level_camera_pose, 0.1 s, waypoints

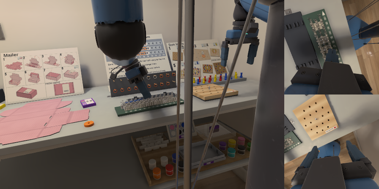R 375 87 649, 0 99 14, 100 0 -2, 94. L 4 191 631, 39 92 -9, -22 -1 -98, 1. Base. Camera 250, -2 28 96, 100 8 0
R594522412500599514600500498094 L501548408539592491478499402001 B500500500

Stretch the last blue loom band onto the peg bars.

L500548407547587489478500402005
